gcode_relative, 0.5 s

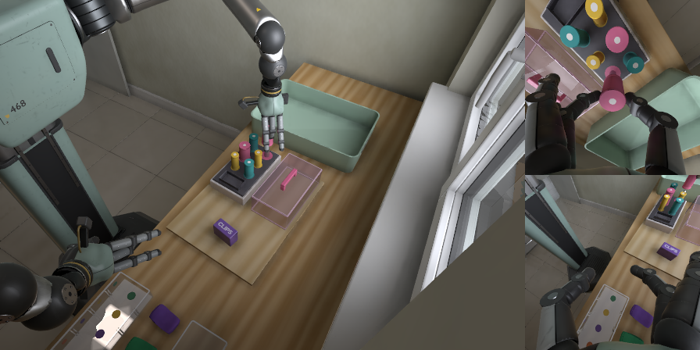R 424 -158 253, -38 68 -63, 87 49 1, 52, tips 0 -35 145, 23 103 129, 0 34 146, -23 101 131. L 524 404 178, 1 -2 -100, -64 77 -2, 32, tips 0 26 145, 23 -81 144, 0 -24 146, -23 -87 141. Base. Camera 859 -334 923, -27 58 -77, 88 47 4

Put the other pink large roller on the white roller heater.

T1 G91 G1 X0.0 Y0.0 Z0.0 A0.0 B0.0 C0.0 S53.2
T2 G91 G1 X1.2 Y-0.9 Z-31.1 A0.0 B0.0 C0.0 S17.3
